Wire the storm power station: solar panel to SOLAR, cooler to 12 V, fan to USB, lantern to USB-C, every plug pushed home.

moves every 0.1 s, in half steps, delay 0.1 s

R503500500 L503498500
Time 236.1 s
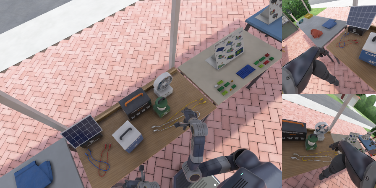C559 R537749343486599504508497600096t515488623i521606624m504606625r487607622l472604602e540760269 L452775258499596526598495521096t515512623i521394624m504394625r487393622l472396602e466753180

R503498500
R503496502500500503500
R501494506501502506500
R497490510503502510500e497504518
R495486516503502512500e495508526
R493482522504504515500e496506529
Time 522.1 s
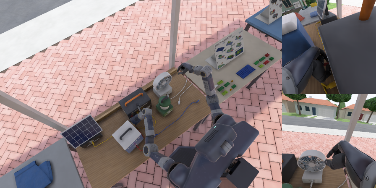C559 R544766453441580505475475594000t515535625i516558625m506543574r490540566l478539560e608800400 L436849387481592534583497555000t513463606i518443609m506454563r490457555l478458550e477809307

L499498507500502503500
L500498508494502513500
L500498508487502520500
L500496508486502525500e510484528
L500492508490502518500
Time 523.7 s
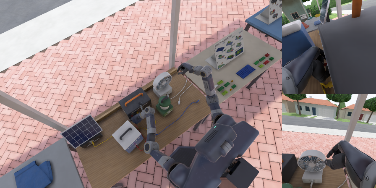C559 R544766453441580505475475594000t515535625i516558625m506543574r490540566l478539560e608800400 L436849387468592525582514555000t514463606i518443609m506454563r490457556l478458550e479807311

L498492511
L498492511501502501500
L499490510
hold
L499490513
hold
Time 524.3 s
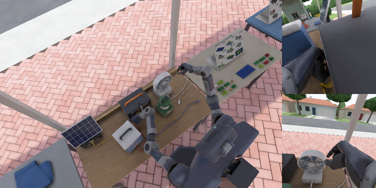C559 R544766453441580505475475594000t515535625i516558625m506543574r490540566l478539560e608800400 L436849387468591525582514555000t514463606i518443609m506454563r490457556l478458550e479807311

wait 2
L500492506
L503494500
L505496494
L505498491
L505498491
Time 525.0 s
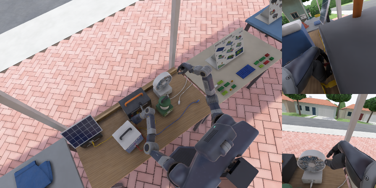C559 R544766454441580505475475594000t515535625i516558625m506543574r490540566l478539560e608800400 L436849386468591526583514555000t515463606i518443609m506454563r490457556l478458550e478808310

hold
hold
L507496493
L507496490
hold
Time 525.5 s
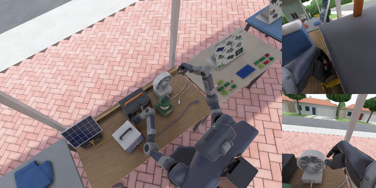C559 R544766454441580505475475594000t515535625i516558625m506543574r490540566l478539560e608800400 L437849386468591526583514554000t516463606i518443609m506454563r490457556l478458550e478809309

hold
hold
L503496494
L499496499
L497496503
L496496504
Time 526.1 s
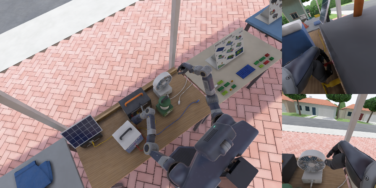C559 R544766454441580505475475594000t515535625i516558625m506543574r490540566l478539560e608800400 L437849386468591525583514554000t516463606i518443609m506454563r490457556l478458550e478809309

L496496504
hold
hold
Lt503487493i503514492
Lt501500500i500501500
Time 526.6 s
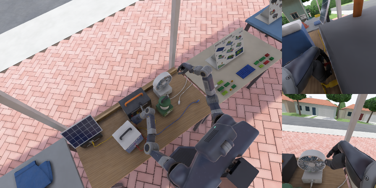C559 R544766453441580505475475594000t515535625i516558625m506543574r490540566l478539560e608800400 L436849386468591525583514555000t515463606i518443609m506454563r490457556l478458550e479808310

L497498503t500502500i500499500
Lt501503500i500498500
Lt501503500i500497499
Lt501507501i499492499m500501503r500501502l500501501
Lt502505501i499492498m500501506r501504504l501503503
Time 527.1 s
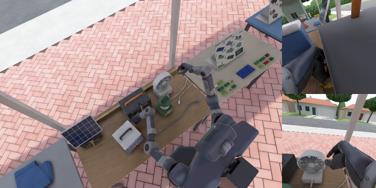C559 R544766454441580505475475594000t515535625i516558625m506543574r490540566l478539560e608800400 L436849387468591526583514554005t515467606i518440609m506454563r490457556l478458550e479808310

Lt502503500i499495499r500501505l500502503
Li500500499m500500506r500501503l501502506
Lm500501505r500500506
Lt501500500m500501505l501500503
Lm500500502r500501504l500500502
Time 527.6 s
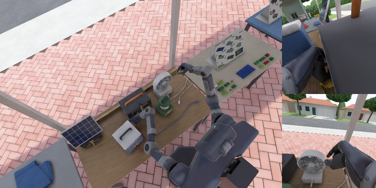C559 R544766454441580505475475594000t515535625i516558625m506543574r490540566l478539560e608800400 L436849387468591526583514554011t517471606i517434607m506456572r490459563l479461557e479808310

L503492494m500500501r500500502l500500502
L505482491m500500501
L513470485
L520462478
L520462475
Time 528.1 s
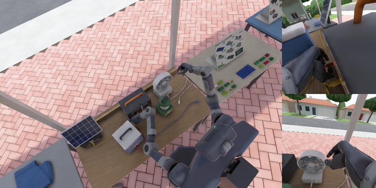C559 R544766454441580505475475594000t515535625i516558625m506543574r490540566l478539560e608800400 L438844385468591526583514554011t518471606i517434607m506457574r490460566l478461559e478808309

L517468478e488498489
L512478487
L504490493
hold
hold
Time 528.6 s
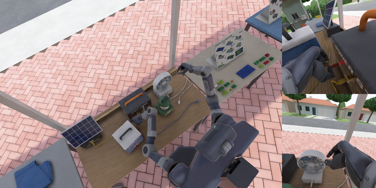C559 R544766454441580505475475594000t515535625i516558625m506543574r490540566l478539560e608800400 L441838382468591526583514554011t518471606i517434607m506457574r490460566l478461559e476809306

hold
L496512502503500503500
L490528505504500504500
L488534505504502504500
L489530506506502503500
L490524505
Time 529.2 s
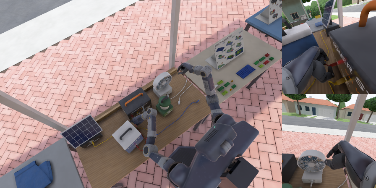C559 R544766454441580505475475594000t515535625i516558625m506543574r490540566l478539560e608800400 L439843383466590528583514554011t518471606i517434607m506457574r490460566l478461559e477810306

L492520503501500501500
L493516502
L494514500
L497508500
hold
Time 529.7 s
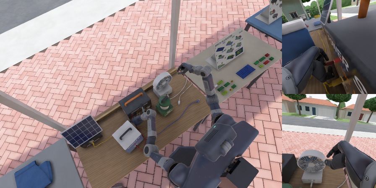C559 R544766454441580505475475594000t515535625i516558625m506543574r490540566l478539560e608800400 L437849385465589530583514554011t518471606i517434607m506457574r490460566l478461559e478811306

hold
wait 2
Lt500495500i501505500
hold
hold
Li500505500
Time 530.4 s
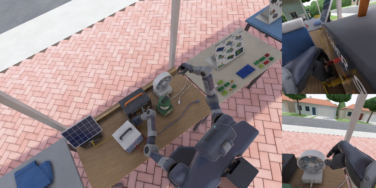C559 R544766454441580505475475594000t515535625i516558625m506543574r490540566l478539560e608800400 L437849385465589530583514554005t518467606i518438608m506457574r490460566l478461559e478811306

hold
Lt500499500i500505500
Lt500501500i500501500
Lt500499499i500502499m500500499r500500499
Lt501498498i501503498m500500497r500500497l501500497
hold
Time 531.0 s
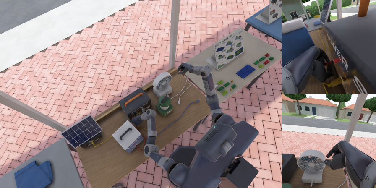C559 R544766454441580505475475594000t515535625i516558625m506543574r490540566l478539560e608800400 L437849385465589530583514554003t518467606i518442608m506457574r490460566l478461559e478811306

Lt500497498i501504498m500500497r500500497
Lt500497499m500500497r500500497l501499498
Lm500500497l500499498
Lm500500497r500500497l500500498
Lm500500497r500500497l500500498
Lt500491496i501509496r500499498l500499499
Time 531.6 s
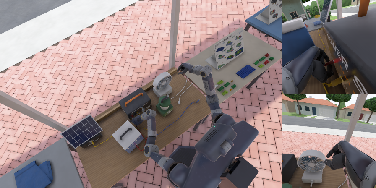C559 R544766454441580505475475594000t515535625i516558625m506543574r490540566l478539560e608800400 L437849385465589530583514554001t518466606i519443607m506457568r490460560l479460554e478811306

Lt502483491i503516490m500499498l500499499
Lt503477486i505521485m500499498r499499499l500499499
L499498499i505521485m500499498r499499498
L497498500m500499498l500499498
L497498503t503478485r500499498
L496498504m500500499r500499499
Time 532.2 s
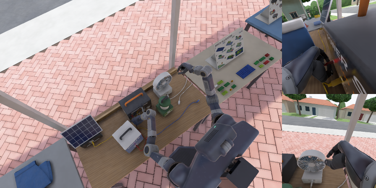C559 R544766454441580505475475594000t515535625i516558625m506543574r490540566l478539560e608800400 L437849385465589529583514554000t518464606i519444607m506455564r490458557l478459552e478811306

L495498506
L493498507
L493496507
L493494507
L492496506
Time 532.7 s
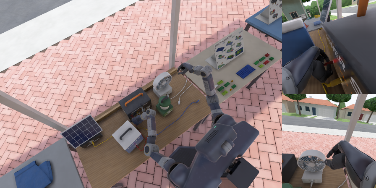C559 R544766453441580505475475594000t515535625i516558625m506543574r490540566l478539560e608800400 L437850385465589529583514555000t516463605i519443607m506455563r490457556l478458551e478810307

hold
L492500506
L493500507
hold
hold
L495498506
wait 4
L497498503
L499498499
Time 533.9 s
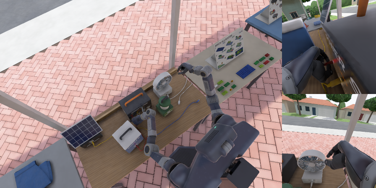C559 R544766453441580505475475594000t515535625i516558625m506543574r490540566l478539560e608800400 L437850385465589529583514555000t516463605i519443607m506455563r490457556l478458551e478810307

L499498499
L500498500
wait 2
Lt504478486i505522485
Lt503484491i504516490m500501502r500500502l500501501
Lt502497498i501502497m500501507r500503503l501502505
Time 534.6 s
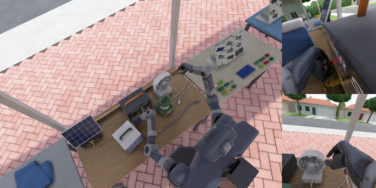C559 R544766454441580505475475594000t515535625i516558625m506543574r490540566l478539560e608800400 L437849385465589529583514554000t517463605i519443607m506455563r490457556l478458551e478811307

Lt500507501i499493500m500500508r500503507
Lt500508501i499491500m500500507r500501507l501501507
L499498499t500509502i499492501m500500505r500500505l500501504
Lt500504501r500499503
Lt500501500i500499500l500500501
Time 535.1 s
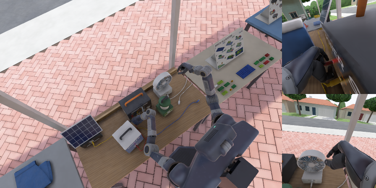C559 R544766454441580505475475594000t515535625i516558625m506543574r490540566l478539560e608800400 L437849386465589530583514554012t517472607i518434608m507456573r490460565l479461559e478811307

Li500501500r500500501
Lt500499500
L500498497t500499500
L504488493
L511476488
L519466479
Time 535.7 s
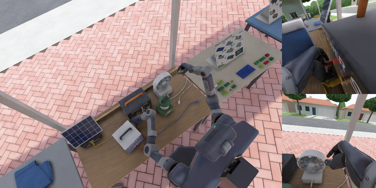C559 R544766454441580505475475594000t515535625i516558625m506543574r490540566l478539560e608800400 L437848385465589530583514554011t517472607i518434608m507456574r490460566l479461560e478811306

L521462473
L520466475e488500486
L515474481
L507484490
hold
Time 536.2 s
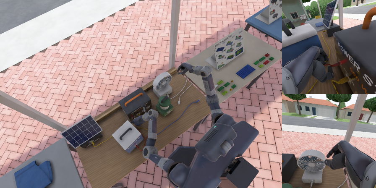C559 R544766454441580505475475594000t515535625i516558625m506543574r490540566l478539560e608800400 L442840380465589530583514554011t517471607i518434608m507456574r490460566l479461560e476812303

L500498497
hold
L501498496
L504486498500506500500
L509472502499514501500
L512458505497522503500
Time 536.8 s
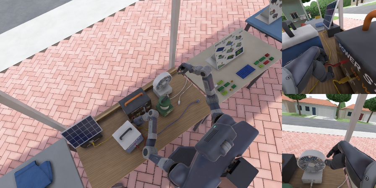C559 R544766454441580505475475594000t515535625i516558625m506543574r490540566l478539560e608800400 L443838380466589530584514553011t517471607i518434608m507456574r490460566l479461560e475812302

L516446506497528503500
L520438507497530503500
L520434507496532504500
L514432505494534503500e473476491
L511432499494534503500e470474489
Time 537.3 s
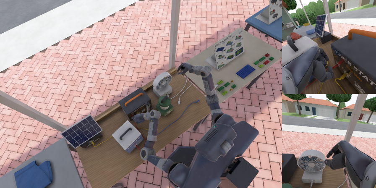C559 R544766454441580505475475594000t515535625i516558625m506543574r490540566l478539560e608800400 L447824382471589535594519529011t517471607i518434608m507456574r490460566l479461560e471809300

L505434491493532502500e471476484
L498434485492532500500e471476482
L489432476490532502500e468474476
L481434467487532502500e466472469
L472434456485532502500e464470462
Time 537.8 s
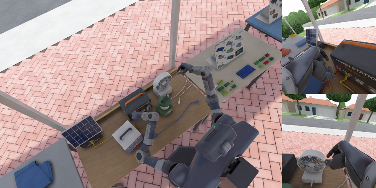C559 R544766454441580505475475594000t515535625i516558625m506543574r490540566l478539560e608800400 L448805380481591536598522497011t517471607i518434608m507456574r490460566l479461560e463802295

L465436449485530502500e465468461
L466442451486526501500e470470462
L471450458489522501500e476472470
L480464468490516502500e482478478
L488476478493510502500
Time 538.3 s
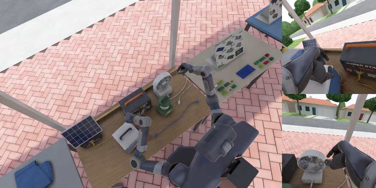C559 R544766454441580505475475594000t515535625i516558625m506543574r490540566l478539560e608800400 L440790368487595527593521469011t517471607i518434608m507456574r490460566l479461560e454794286

L494488489497506500500
hold
hold
hold
Lt500501501i500499502m500500501
Lt501507509i499491511m499499512
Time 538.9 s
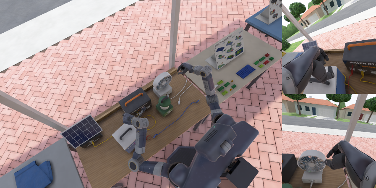C559 R544766454441580505475475594000t515535625i516558625m506543574r490540566l478539560e608800400 L438787366488596525591521464011t517471607i518434608m507456574r490460566l479461560e452792284

Lt501521517i500476517m498486535
Lt501531515i503466513m499463546
Lt498530508i506472505m501443537
Lt498520501i506485500m502453517
Lt497510498i504495499m501472502
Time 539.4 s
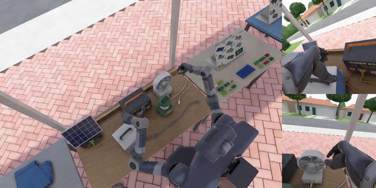C559 R544766454441580505475475594000t515535625i516558625m506543574r490540566l478539560e608800400 L438787366488596525591521464086t517505625i521397625m506412626r490460566l479461560e452792284

Lt498504499m500489499
Lt499502499
hold
hold
hold
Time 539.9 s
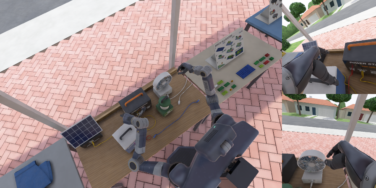C559 R544766454441580505475475594000t515535625i516558625m506543574r490540566l478539560e608800400 L438787366488596525591521464096t515512623i524396625m506394625r490460566l479461560e452792284

hold
L496496486496504499500t500488502i500507501m500507500
L490496475493510499500t500482502i500512501m500512500
L486496465489516498500t500484501i500510500m500512500
L482496454487520496500t500489500m500512500
L479494449484522497500t500489500i500506499m500512500
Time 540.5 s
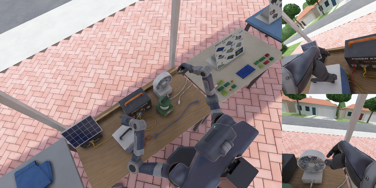C559 R544766454441580505475475594000t515535625i516558625m506543574r490540566l478539560e608800400 L436786360491598519587517454073t515495625i523408626m506406625r490460566l479461560e451792280

L479494446481524497500t500493500i500510500m500512500
L479494446481526497500t500494500i500511500m500511500
L478492447483524498500t500497500i500509500m500505500e491484462
L482494454486520498500i500504500m500504500
L485496463487518496500
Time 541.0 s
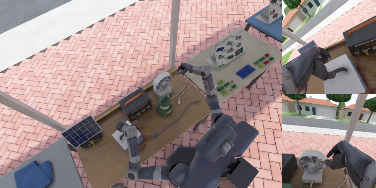C559 R544766454441580505475475594000t515535625i516558625m506543574r490540566l478539560e608800400 L430785346496600504575506434050t515486625i523421626m506421626r490460566l479461560e449789270

L490496472491512498500t501488498i500505499m500507498r500500498l500500498
L493496481494508500500t500497500i500502500m500502500r500500499l501500500
L498498490497504500500t500501500m500499500r500500501
Lr500500501l500500501
Li500499500r500500501
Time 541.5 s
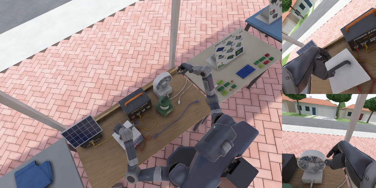C559 R544766454441580505475475594000t515535625i516558625m506543574r490540566l478539560e608800400 L428784340498600498569500428043t515482624i523423626m506424625r490460566l479461559e448788266

hold
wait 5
L503520497
L503542497
L501550496
L500548497
